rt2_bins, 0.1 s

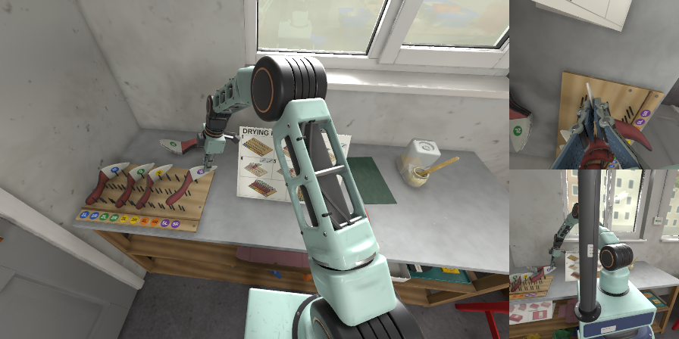R 530 389 147, -4 30 -95, -89 -45 -11, 3. Base. Head 6 49. Camera -2 143 763, 66 7 -75, 10 -99 0

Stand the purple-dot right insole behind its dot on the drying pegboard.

0 134 141 127 122 125 149 255 128 128 128 128 128
